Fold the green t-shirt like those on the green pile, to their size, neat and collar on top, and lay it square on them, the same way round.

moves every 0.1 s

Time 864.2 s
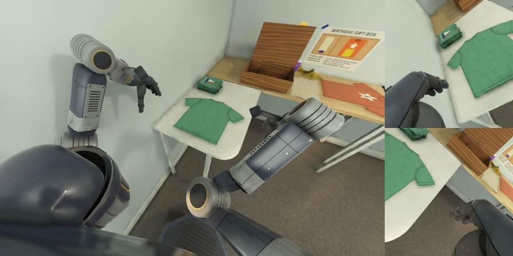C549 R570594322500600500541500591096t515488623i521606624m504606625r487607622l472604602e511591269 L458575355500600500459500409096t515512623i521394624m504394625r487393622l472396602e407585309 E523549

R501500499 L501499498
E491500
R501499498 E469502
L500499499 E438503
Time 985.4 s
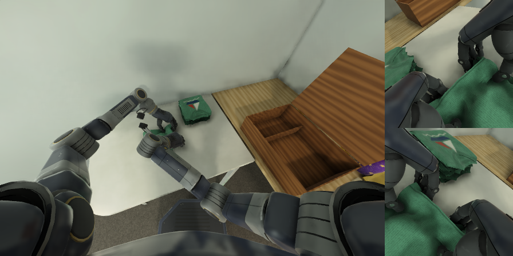C554 R474646332485598515576502565028t517531622i521573625m504575624r487575622l472576609e521619262 L465646354499598479400498495029t517471622i521429624m504424624r487425621l472423609e408586298 E500554

R499502498t498487502i500504500m500502501r500502500l500503500 L499501499t498512502i500495501m500499501r500498500l500498500
R499502497t498488502i500502501m500500501r500501500l500501500 L498502499t498510502i500497501m500502501r500499500l500499500
R499502497t498489501m500499500 L497502499t498510501i500499500
R498502497t498495501i500497500m500497500r500497500l500496500 L496502498t498504501i500503500r500503500l500503500
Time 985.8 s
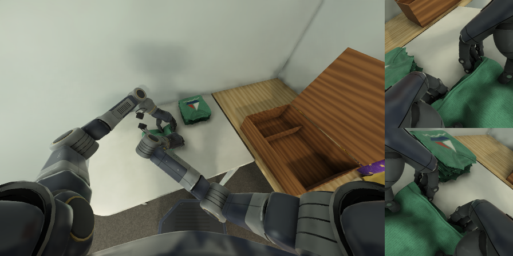C554 R473645332485598515576502565038t517523624i521576625m504576625r487576622l472578609e521618262 L464645354499598479400498496037t516477624i521425626m504424625r487424621l472422609e408586298 E500554

R498502497t499504500m500499500r500494500l500494500 Lt499498500r500506500l500506500
R498502497t500513498i500494499m500497499 L497502499t500490499i500506499m500502499r500506500
R498502497t500520496i500491499m500495499 L497502499t500483496i500509498m500504498l500504500
R499502498t500518496r500498500l500498500 L498502498t501482495i500510497m500506498r500503500l500503500
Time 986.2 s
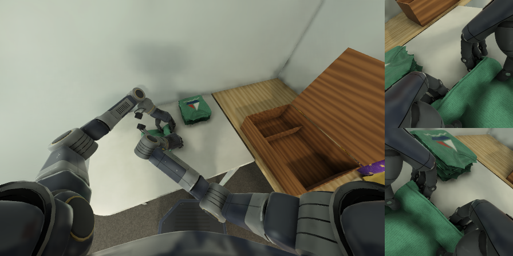C554 R472646331485598515576502565025t517531622i521569625m504572625r487571622l472573609e520618262 L463645355499598479400498495027t517471623i521431625m504427625r487430621l472428609e407586298 E500554

R500502498t500513496i500493498m500495499r500497500l500497500 L499502498t500485496i500508498m500505499r500503500l500503500
R500501498t500507498i500494498m500495499r500495500l500495500 L499501499i500506499m500504500r500503500l500503500
Rt499502500i500496499r500495500 Lm500504500r500503500l500503500
Rt499498501i500499500m500498500l500497500 Lt499496499r500503500l500503500
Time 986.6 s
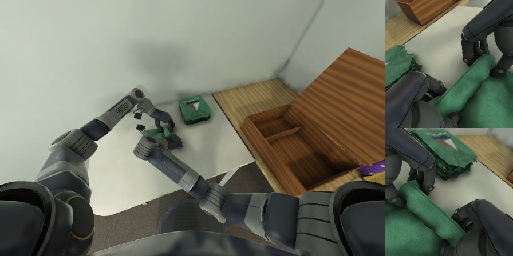C554 R472646330485598515576502565011t517540620i521564624m504568624r487567622l472569609e520618261 L462646354499598479400498495013t517461621i521436624m505431624r487433621l472431609e407586297 E500554

Rt499496502i500500501 Lt499499500i500502500r500503500l500503500
Rt499495502i500501501m500499501r500499500l501498500 Lt499502501i500501500m500501500
Rt499494503i500501501r500499500 Lt499504502i500500501r500502500
R500501499r500498500l500498500 Lt499505502i500499501l500501500
Rt498495502r500498500l500498500 Lt498505502
Rr500498500l500498500 Lm500501500r500501500l500501500
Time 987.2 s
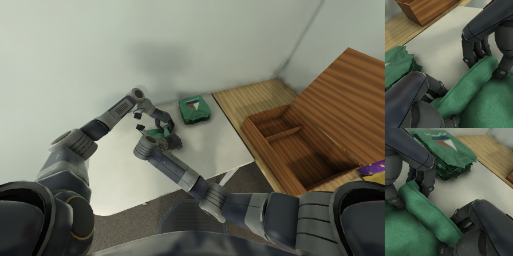C554 R472646330485598515576501565016t517535623i521566625m504567625r487563622l472564609e520618261 L462646354500598479400499495017t517465623i521435625m505432625r487437621l472435609e407586298 E500554

Rm500498500r500498500 Lt498504501r500501500
Lt499504501l500501500
Rm500499500
R500502498t498495501r500502500l500502500 L499502499t499505501m500501500r500499500l500499500
Rt499496501r500501500l500501500 Li500502500m499504500r500498500
R500502498t499502499i500498499m500498499r500499500l500499500 L498501499
R499502498t500510497i500494498m500496498 Lt498501501i500504500m500504500r500501500l500501500
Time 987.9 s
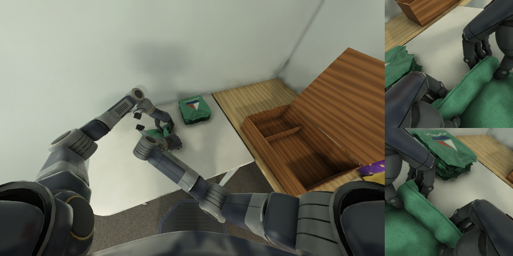C554 R471646330485598515576502565016t517535623i521566625m504567625r487562622l473564609e520618261 L462645354500598479400499496017t517467623i521436625m504434625r487436621l472435609e407586298 E500554

R499501498t501519493i500489497m501493498 L498502499m500505500
R500501498t502524490i500487496m501492497 L498502499t498499501i500505500r500504500l501504500
Lt498499501m500505500
R501501498i499488497m500493498 L498502500t498499501i500505500m500506500r500505500l500505500
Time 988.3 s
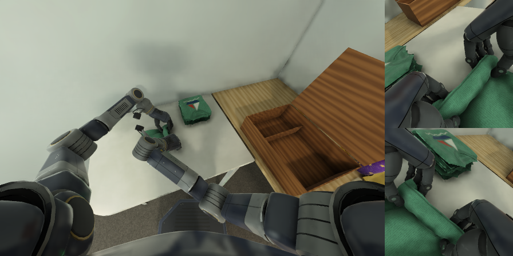C554 R471646330485598515576501565005t517542621i521562624m504564624r487561622l473563609e520618261 L461645354500598479400499496012t517466624i521439626m504437626r487439622l473438609e407586297 E500554

R500500498t501519491i499488496m500492498r500499500l500499500 Lt498498501l500503500
Rt501519491i499487496 L498502499t498497500i500507499m500507499r500505500l500505500
R500501499t501520490i499486495m500491497r500498500l500498500 Lt498496500i500508499m500507499r500505500l500505500
R500501498r500498500 L498503500t498495500m500507499r500505500l500505500
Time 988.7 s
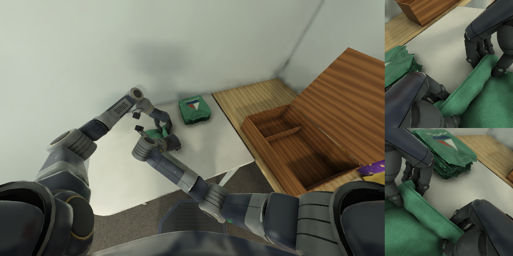C554 R471646329485598515576501565005t517543621i521562624m504563625r487560622l472562609e520618261 L461645354500598479400499496009t517464625i521441626m504440626r487444622l472442609e406586297 E500554

Lt498499500i500504499m500503499r500505500l500504500
Rl500499500 Lt499488496i499510497m501505498r500505500l500504500
Rt502521490 Lt501476491i498517494m501509496r500505500l500504500
Lt502467484i498522491m501512494
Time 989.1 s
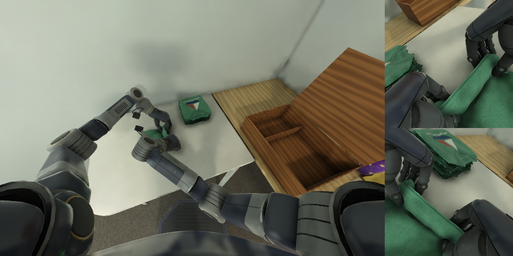C554 R471646329485598515576501565004t517543621i520562624m504563625r487558622l472560609e520618261 L461645355500598479400499496005t517463625i521443627m504443626r487451622l472448610e407586297 E500554

hold
R501499499i500485495m501491497r500499500 L499501499501500500500
R500497499501500499500 L499499499501500499500t503469485
R500494499502500498500 L499496500500500498500
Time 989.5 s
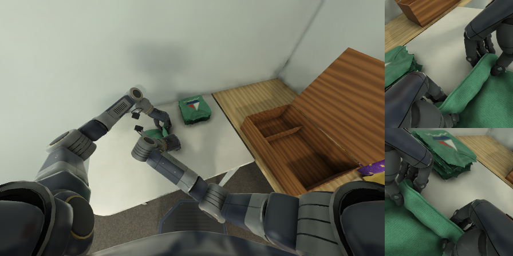C554 R471645329486598515576501565004t517543622i521562625m504563625r487558622l472560609e519618261 L460645354500598479400499496003t516461624i516443626m504444626r487453622l472450609e406586297 E500554

R499492498502500498500l500499500 L498493500500500497500
R499490498502500497500 L499490499501500496500
R499489497503500497500m500491496 L499489498501500496500
R500489497503500497500 L499489499500500496500e496496499
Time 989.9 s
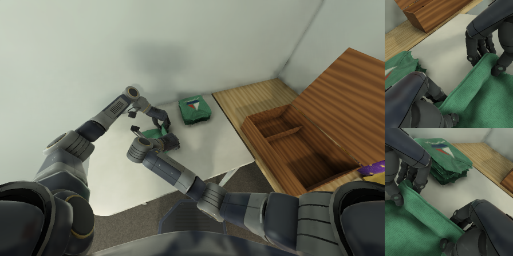C554 R470641328490598519576495565004t517543622i522562625m504563625r487557622l472559609e518617261 L460641354506598480400505496003t516461624i516443626m504444626r487453622l472450609e405587295 E500554

R500489498503500497500 L499488499500500496500
R499489499503500497500 L499489499500500496500
R499490498502500497500 L499490499500500496500
R500491498502500498500 L499491499500499497500
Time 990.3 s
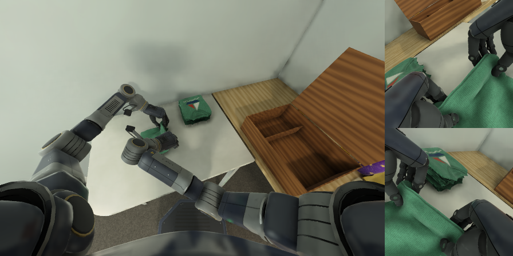C554 R470636328495597523575489565004t517543622i522562625m504563625r487557622l472559609e516616262 L459636354512597479401511496003t516461624i516443626m504444626r487453622l472450609e403585295 E500554

R501492498502501498500 L500492499501499498500
R501495498t501521490 L501494499501500498500
R500498499501500499500 L501497499
hold
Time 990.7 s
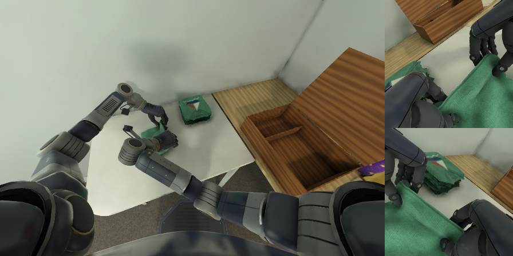C554 R470634328498597525575486564004t517543622i522562625m504563625r487557622l472559609e515615262 L459634354515597480401514496003t516461624i516443626m504444626r487453622l472450609e402586294 E500554

R501499499r500499500
Rt501521489m500490496
hold
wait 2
R499491498501500498500 L499491498501500498500
